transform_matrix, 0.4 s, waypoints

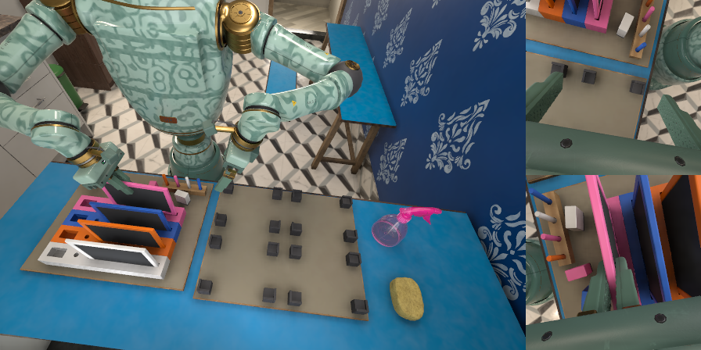R 439 -7 167, 0 38 -93, 100 -1 0, 7. L 385 246 231, 0 -41 -91, -100 -1 0, 110. Base. Camera 775 354 724, -62 -1 -79, -10 99 7
right matrix: 0.007 1.000 0.000 0.439 0.926 -0.006 0.377 -0.007 0.377 -0.002 -0.926 0.167; gripper: 0.007
left matrix: 0.007 -1.000 0.004 0.385 -0.910 -0.008 -0.415 0.246 0.415 0.000 -0.910 0.231; gripper: 0.110
base: 0.000 0.000 0.000

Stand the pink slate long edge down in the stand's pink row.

right matrix: 0.007 1.000 -0.001 0.439 0.925 -0.006 0.380 -0.003 0.380 -0.003 -0.925 0.158; gripper: 0.000
left matrix: 0.007 -1.000 0.003 0.385 -0.910 -0.008 -0.414 0.246 0.414 0.000 -0.910 0.231
